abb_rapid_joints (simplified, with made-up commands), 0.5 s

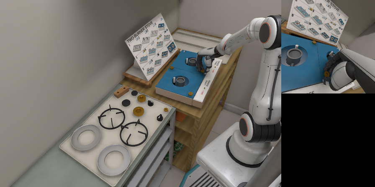R joints 36 12 120 43 22 -73, 556 -264 94, 1 0 -100, 98 -20 1, 18, tips 20 45 177, 35 84 178, 9 85 177, -15 61 80, -31 60 72. Torso joints 494. Base. Camera -77 595 942, 60 -36 -71, -58 -81 -8
MoveAbsJ [35.8,12.1,120.1,43.4,22.4,-72.6], v10, fine, tool0;
g_MoveTo 18.2;
Set_thumb [20.0,45.0,176.7];
Set_index [34.6,84.3,178.3];
Set_middle [9.0,84.8,177.3];
Set_ring [-14.6,61.1,79.6];
Set_little [-31.3,59.6,72.3];
Set_torso [493.8];
Set_base [0.0,0.0,0.0];

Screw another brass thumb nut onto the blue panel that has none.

MoveAbsJ [32.1,15.9,115.0,37.6,21.2,-63.3], v80, fine, tool0;
g_MoveTo 28.5;
Set_thumb [20.7,40.3,176.6];
Set_index [34.5,90.6,178.2];
Set_middle [9.0,90.4,177.4];
Set_ring [-14.6,60.4,85.3];
Set_little [-31.4,58.5,77.0];
Set_base [0.0,-0.1,0.0];
